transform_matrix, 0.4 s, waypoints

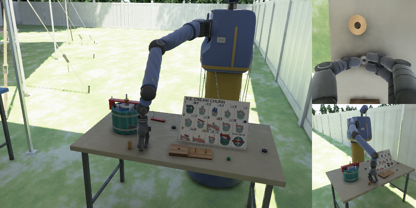R 969 -441 8, -1 -1 -100, -100 -7 1, 11, tips 0 -19 158, 15 15 160, -15 14 160. Base. Camera 2317 -8 822, -91 -24 -35, -26 97 1
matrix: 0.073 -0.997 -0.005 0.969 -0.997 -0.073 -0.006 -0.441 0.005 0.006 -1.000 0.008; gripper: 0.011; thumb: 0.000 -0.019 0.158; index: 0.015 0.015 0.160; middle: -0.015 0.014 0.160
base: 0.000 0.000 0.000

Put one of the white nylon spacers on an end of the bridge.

matrix: 0.072 -0.997 -0.007 0.932 -0.997 -0.072 -0.007 -0.451 0.006 0.007 -1.000 0.143; gripper: 0.000; thumb: 0.000 -0.016 0.157; index: 0.015 0.013 0.159; middle: -0.015 0.011 0.159
